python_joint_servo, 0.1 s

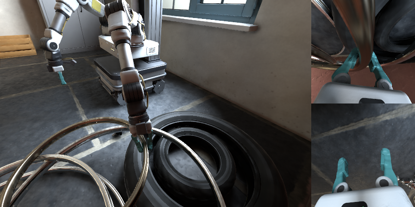R joints -32 56 -4 83 5 41 27, 471 57 225, 0 0 -100, 0 100 0, 72. L joints 48 72 -20 69 17 15 1, 322 705 191, 8 48 -88, -92 37 12, 14. Torso joints 62. Camera 499 978 598, -51 -65 -56, -80 59 4
right.servo_j([-0.566, 0.979, -0.066, 1.455, 0.084, 0.711, 0.466])
right.gripper.move(0.072)
left.servo_j([0.838, 1.250, -0.344, 1.203, 0.296, 0.265, 0.013])
left.gripper.move(0.014)
torso.move(0.062)

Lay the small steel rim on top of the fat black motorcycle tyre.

left.servo_j([0.845, 1.243, -0.342, 1.211, 0.298, 0.264, 0.011])
left.gripper.move(0.000)
